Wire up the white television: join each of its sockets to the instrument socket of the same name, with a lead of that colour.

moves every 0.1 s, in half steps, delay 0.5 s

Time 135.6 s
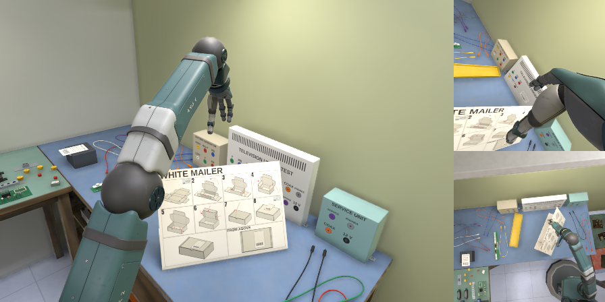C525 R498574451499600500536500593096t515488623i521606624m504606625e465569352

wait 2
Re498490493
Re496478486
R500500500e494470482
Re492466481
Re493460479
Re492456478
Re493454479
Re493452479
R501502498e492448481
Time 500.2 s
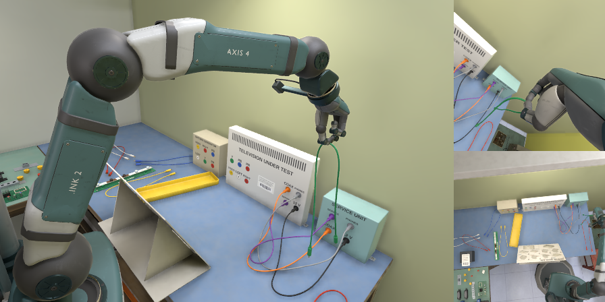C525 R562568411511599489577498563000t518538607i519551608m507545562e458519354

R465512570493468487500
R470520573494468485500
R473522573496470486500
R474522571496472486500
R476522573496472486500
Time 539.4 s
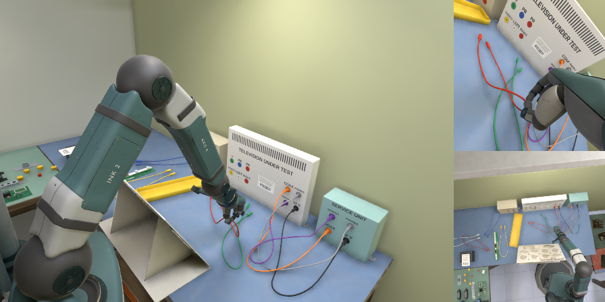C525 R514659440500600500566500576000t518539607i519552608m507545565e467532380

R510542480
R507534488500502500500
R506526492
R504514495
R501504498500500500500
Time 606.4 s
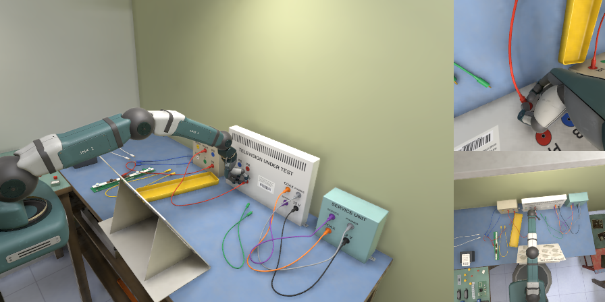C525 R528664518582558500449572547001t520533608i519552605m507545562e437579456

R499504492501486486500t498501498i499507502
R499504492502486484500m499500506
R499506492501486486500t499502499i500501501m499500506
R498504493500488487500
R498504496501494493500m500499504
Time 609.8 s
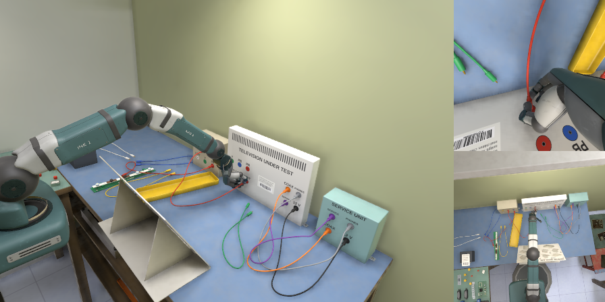C525 R528665515589543513456580541000t518535606i519555607m506544570e436570454

R500500503m500500497
R499500504
R499498504m500501498
R502498504t500509496i500491494
R505498507t500511495i501489493
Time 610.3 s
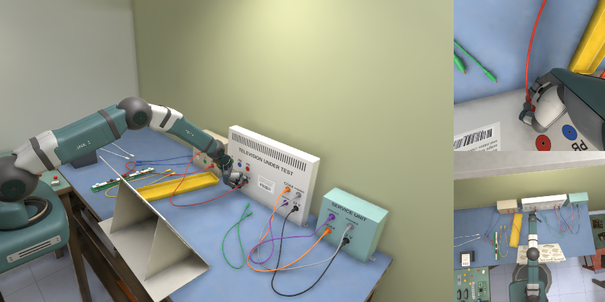C525 R528665515589543513456580541000t518535606i521555608m506544565e436570454

R508498509500500500500t500512494i501488492
R511496511t500514492i503486491
R513496513t500516491i503485490
R514496514
R514494514
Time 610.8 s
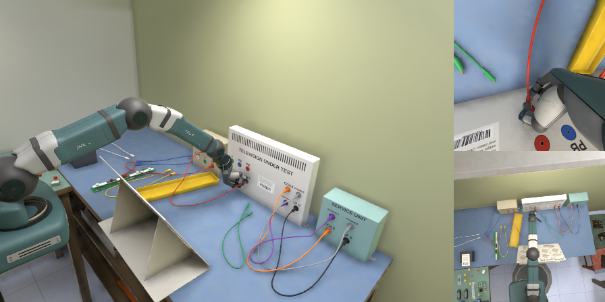C525 R528665516589543513455580541000t519535606i519555608m506545563e436571454

R514494514t499517491
R514494514
hold
hold
R507496508t499512494i502488493
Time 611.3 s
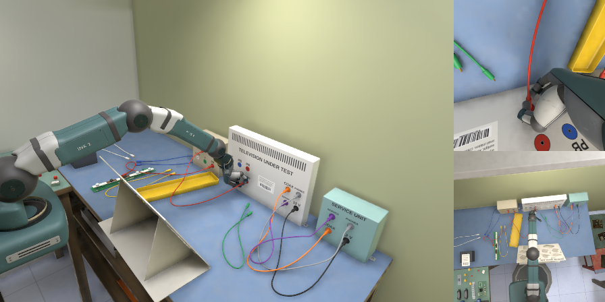C525 R529665517589544513455579541000t521535605i520555607m506545563e436573455

R502498501t499504498i500496498
R500498500t500499500i500501500
R499498502500500500500t500497501i500503500
R494494501t500495501i500505500
R486490499500498500500t497492501i499511500m500499505
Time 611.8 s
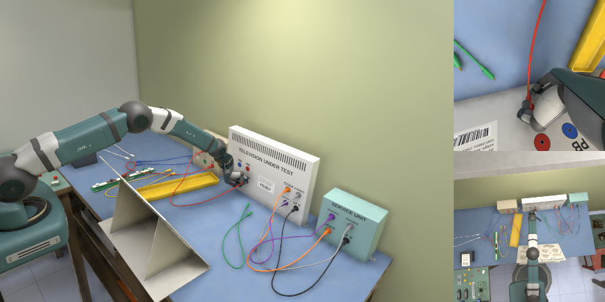C525 R529665517589544513455579541000t522535605i519555607m506545563e436573455

R478486498t496492501i499509500m500499506
R477486500500498500500t496498500m500500506
R479486501500498500500i499501500m500500506
R482490501m500500505
R489492501m500499504
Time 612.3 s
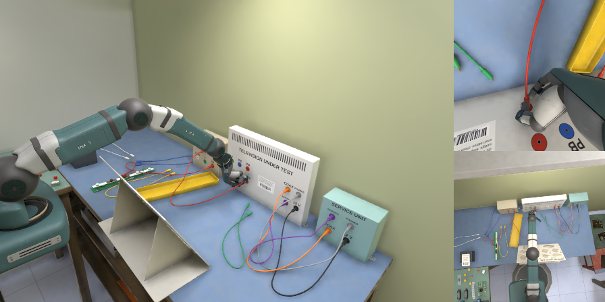C525 R527663518589543514455580540009t522529606i519561607m506545564e435570454

Rm500500502
hold
Rm500500501
R501502498
R508506496t500503499i501497499m500500499
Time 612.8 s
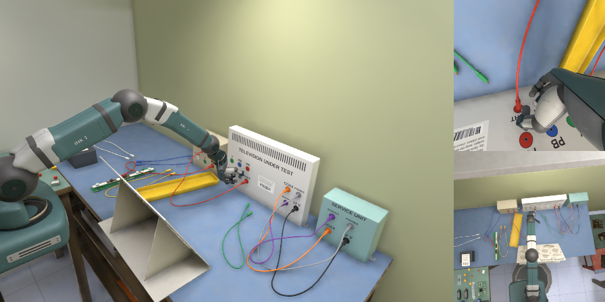C525 R522660518589543515454580540013t518527606i517566607m506544573e433564454

R517512495t500501500i500500501m500501500
R519516495500502500500t500503499i501497499m500500499
R519516495t500500501i499500500m500500501
R518512496500502500500t500502500i500497499m500500499
R514510498t500499501i500500501m500500501
Rt499500500
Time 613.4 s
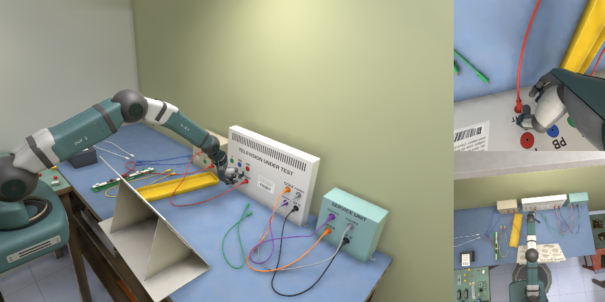C525 R524662517589543515455580540011t518529606i518565607m506544573e434566454

hold
hold
R501500498
Rt501500500
R501500498
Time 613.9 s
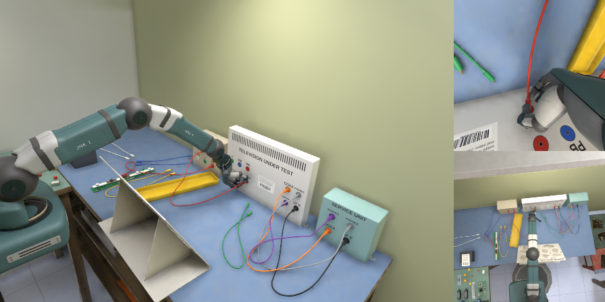C525 R528665516589543514455580540009t518530606i518564608m506543574e436571454

R501498498
hold
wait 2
Rt499505500i500495500
R498500499
Rt500504500i501495500
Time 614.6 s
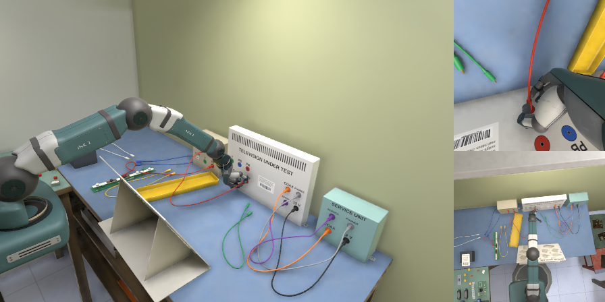C525 R528664516589543514455580540009t518530606i518564608m506543574e436571454

Ri501494500
Rt500497500
Ri500494500
R503500500t500502499i500497498
R503498500t502510495i502492494m500500497
Rt502517492i503487490
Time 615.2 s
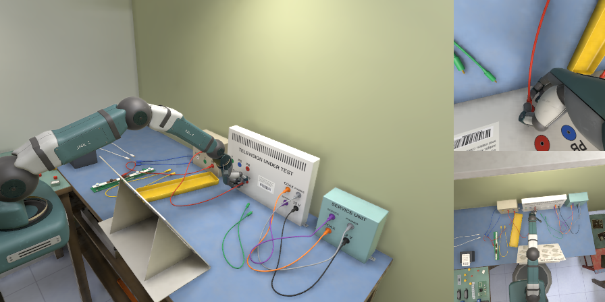C525 R528664516589543514455580540002t517534606i519558608m506543574e436570454

R502498501t502516491i503486490m500500497
R503498502t502517490i503484489m500500497
R506496505i503483489m500500497
R509494507m500500497
R511492509m500500497
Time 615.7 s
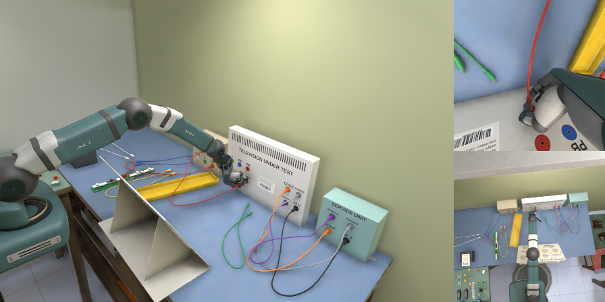C525 R528664516589543513455580540000t518534606i520555608m506543572e436571454

R513492513
R513492516t500515492i503484489m500500497
R515492517
R516492518t501516493m500500497
hold
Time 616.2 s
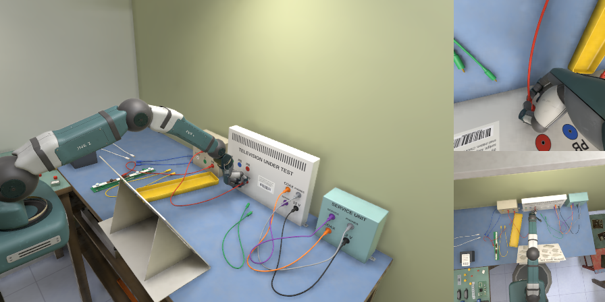C525 R529664516589544513455580540000t519536605i519555608m506544568e436572454

R514492518
Rm500501499
hold
R513492516t500512495i502488493
R505494509t500504499i501495498
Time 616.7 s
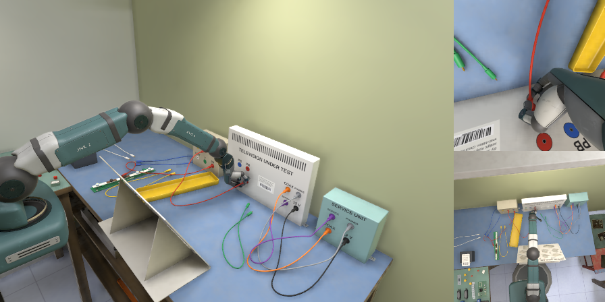C525 R530665516589544513455580540000t519536604i519555607m506544564e437573454

R500494503t500499500i500501500m500499501
R497496500t500497500i500503500
R498496499t499495500i499504499
R492494497t497493500i498510500m500499505
R484490498t497493502m500500506
R478486498500498500500t498497502m500501507
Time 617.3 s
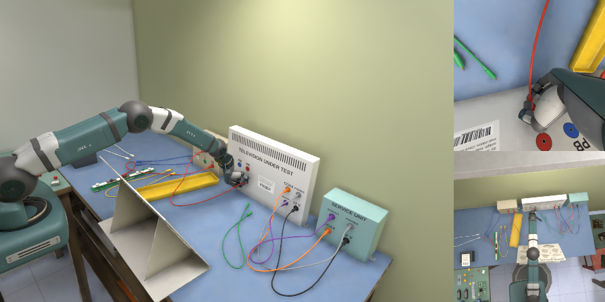C525 R529664517589543514455580540000t520536604i520555608m506545563e436572454

R478486498m500501506
R479488501500498500500
R482488504m500500503
R488494503i500499500
hold
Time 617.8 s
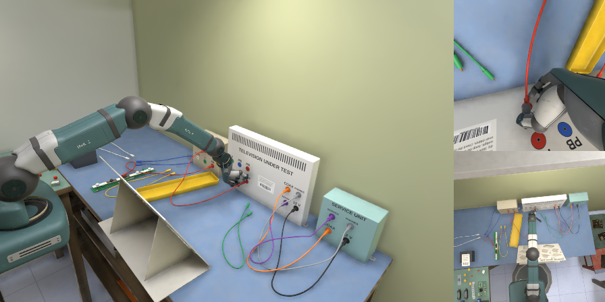C525 R527662517589543514455580540013t518527605i518566608m506543568e434568454

hold
hold
R486482489t500505500i500495500
R473464479
R473456473503506502500i500495500
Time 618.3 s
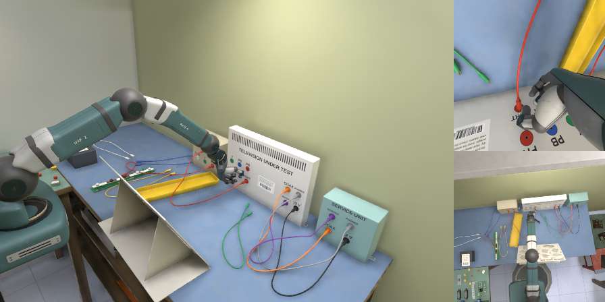C525 R522660517589543515455580540013t517527606i517566608m506544574e433564454

R481460470505512507500t500502500i500498500
R492476468508522509500t500502500
R500492467513528510500t500498500i500499500
R503500467514532511500t501501498i501496498m500500499
R505502468516532512500t500500499i500499499m499500500
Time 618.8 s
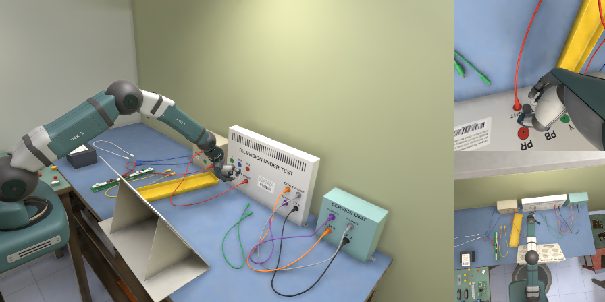C525 R518654513589543514455579541006t517531606i518562608m506544574e429556451

R505502468515532510500t500503499i500497499m500500499
R505502468515532510500t500501501i500502501m500500501
R505500468515532510500
R506502467514532511500
R505502468514532511500
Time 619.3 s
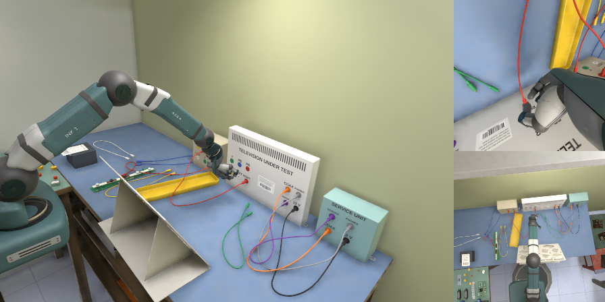C525 R517651504586551497461569561003t518533605i519559607m506544574e428550447

R505502468515532510500
R505500468515532510500
R505500468515532510500
R505502468515532510500
R503502467517532508500
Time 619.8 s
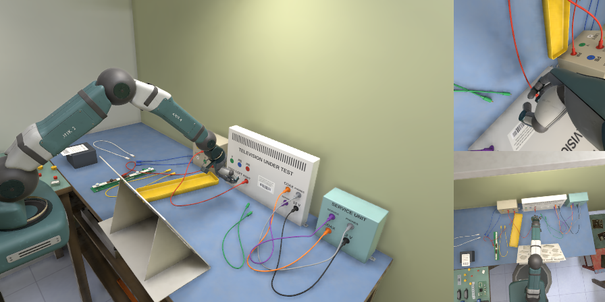C525 R518652494577561481476555580003t518534606i519560608m506544574e429548443

R503502467517532508500
R504502470515532510500
R505502468515532510500
R505502468517532508500
R503500467517532508500
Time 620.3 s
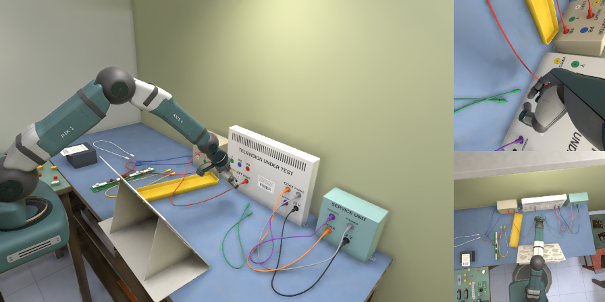C525 R519653485563571469499541591003t518534606i519560608m506544574e430547439

R503500467517532508500
R505502468517532508500
R505502468517532508500
R505502468517532508500
R502502468517532508500
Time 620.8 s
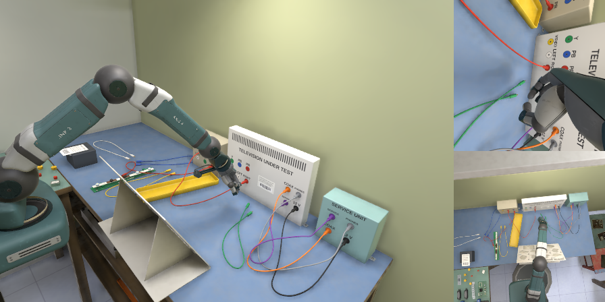C525 R519654476546581464524527593003t518534606i519560608m506544574e431545435

R503502467518532506500
R503500467516532505500
R503500467518532506500
R504502470518532506500
R503504467517532508500
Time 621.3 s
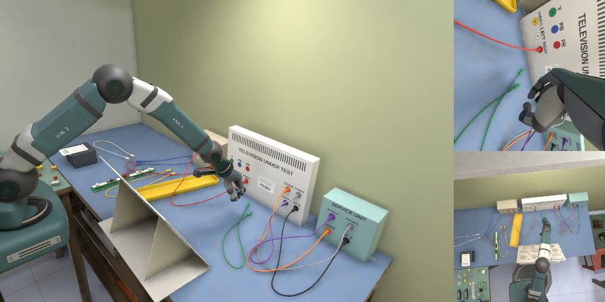C525 R519655468529590467551515585003t518534606i519560608m506544574e432544431

R503502467518532506500
R504500470516530505500
R503502467516530505500
R503502467518532506500
R503504467519532505500
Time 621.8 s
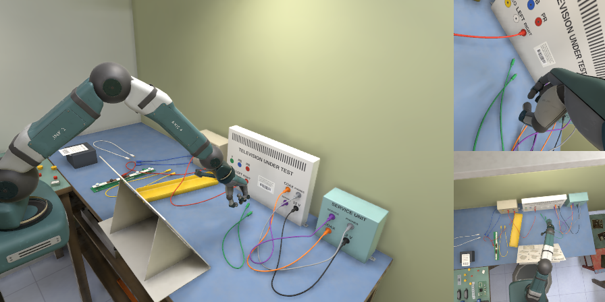C525 R519655460514596476574506567003t518534606i519560608m506544574e432542427

R503514467518532504500
R502528468518532504500
R502550468518532504500
R502568468518530504500
R504572470518528504500
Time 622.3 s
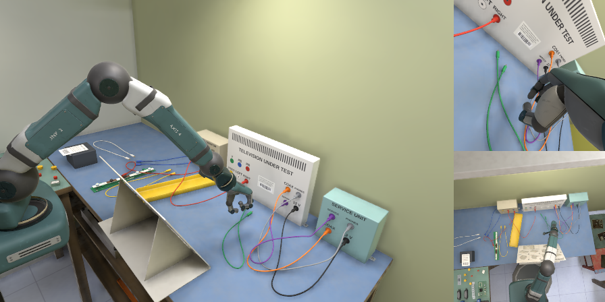C525 R520656452504599490590501543003t518534606i519560608m506544574e433541423

R503562474513524503500
R501534486507514501500
R499510494
R500500497500500500500
hold
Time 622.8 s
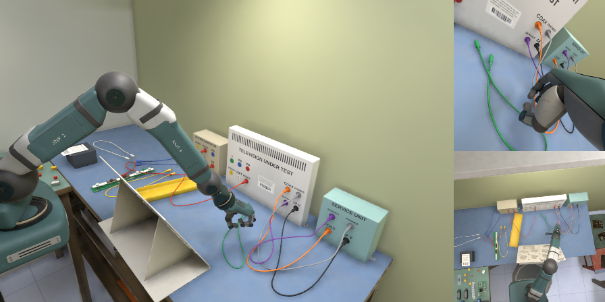C525 R520670444499600507599500515003t518534606i519561608m506544574e440549420

R500502503
R499508517500496500500
R502516530500494500500
R504520531
R500524526500496500500
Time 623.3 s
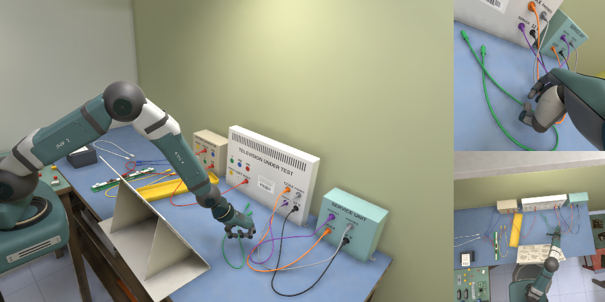C525 R520675442499599510600500509003t518534606i519561608m506544574e442551419

R500522516
R501518506
R500510500
hold
hold
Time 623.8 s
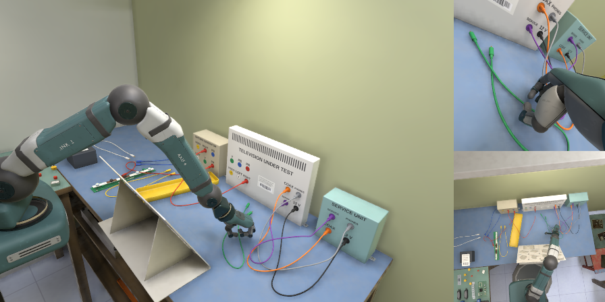C525 R520679448498599510599500512003t518534606i519561608m506544574e444555423

hold
hold
hold
R499498502
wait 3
Rt500504500i500495500
hold
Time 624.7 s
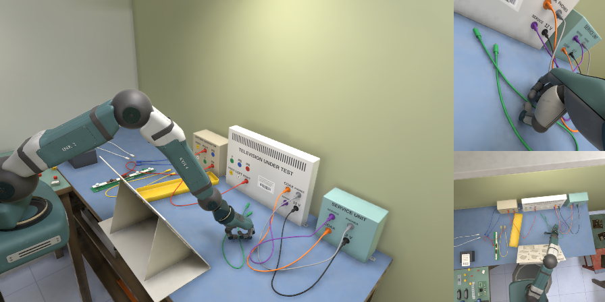C525 R520681449499599510599500513003t518534606i519561608m506544574e444557423

Rt500504500i500495500
Ri501495500
Ri501495500
Rt500497500i500499500
Rt500501499i500497499m500500499
Rt501505497i501494497m500500497
Rt501508496i502493496
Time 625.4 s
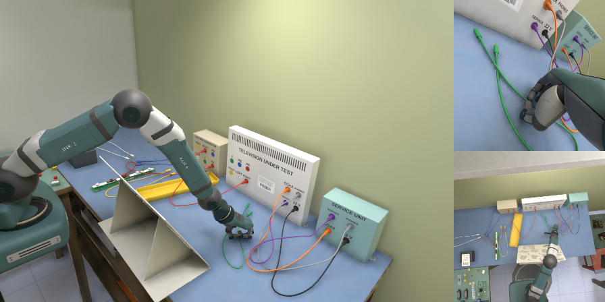C525 R520681449499599510599500513000t518538606i519556608m506544574e444557423

Rm500500497
Ri500493496m500500497
Rm500500497
Rm500500497
Rm500500497
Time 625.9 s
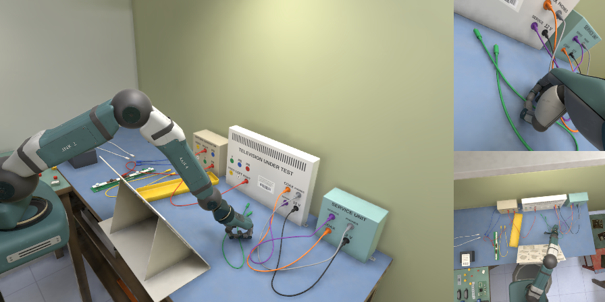C525 R520681449499599510599500513000t518538606i519552608m506544572e444557423

Rm500500497
R496486505500500500500t501508496m500500497
R492462514502500501500m500500497
R485438522503500500500
R483424528503498500500m500501498
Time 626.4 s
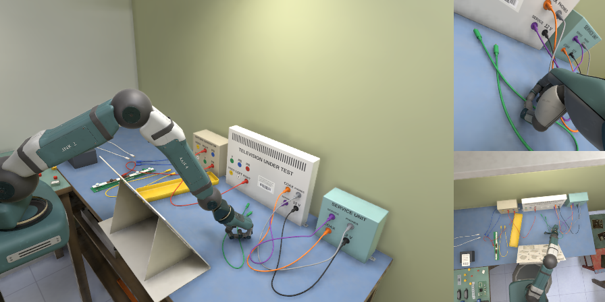C525 R520681449499599510599500513000t518538606i519552608m506544568e444557423

R484420530504498501500
R488422531
R492426532506500502500
R500432536506502502500
R504436537507504501500
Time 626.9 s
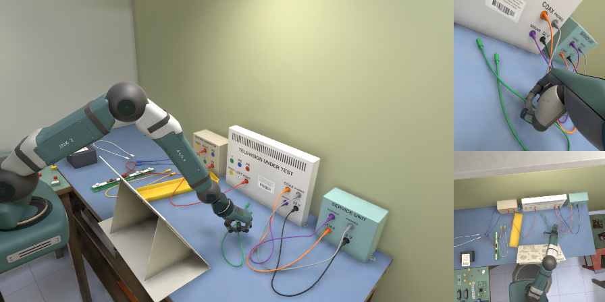C525 R518672453499599512599500513000t518538606i519552608m506544564e438548424

R507438536509504502500
R506442538509506502500
R506444538509504502500
R498456534509504502500
R485476532510504500500
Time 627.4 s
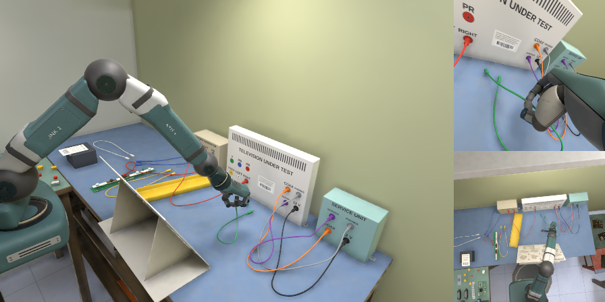C525 R516651461498599516599500512000t518538606i519552608m506545563e429538424

R476494530508504499500
R469504529508502499500
R465514528509502502500
R463522527509502502500
R462530526507500501500
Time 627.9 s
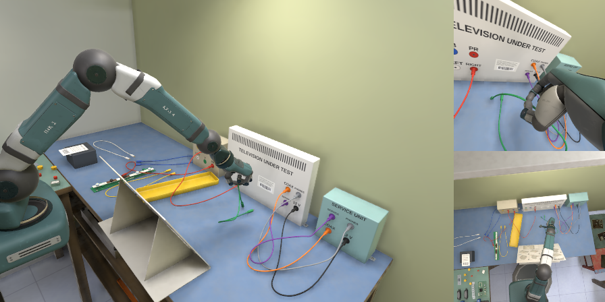C525 R517637471498597524600500508000t518538606i519552608m506545563e424534426

R459536526507498501500
R458540528507498501500
R459540526507498501500
R459540526
R459542526504498501500
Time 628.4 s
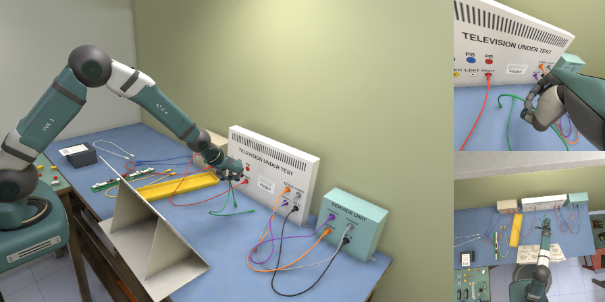C525 R508640479498595532600500505000t518538606i519552608m506545563e421533428

R456546527504496501500
R456546527504496501500
R459546526506496499500
R459546526506496499500
R463544524504496501500
